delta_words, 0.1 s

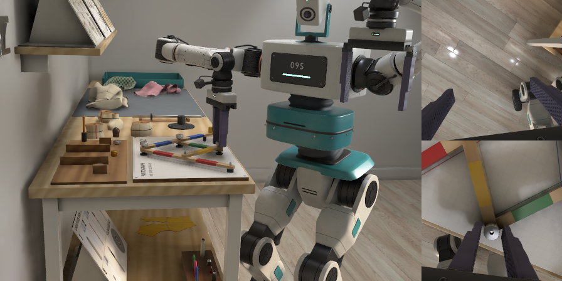R 43 398 1577, 0 100 0, -42 0 91, 34. L 380 179 1142, 0 100 0, -76 0 65, 128. Base. Camera 452, 1 24 97, 100 -3 0

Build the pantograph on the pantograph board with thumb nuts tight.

R up 5 B500500500
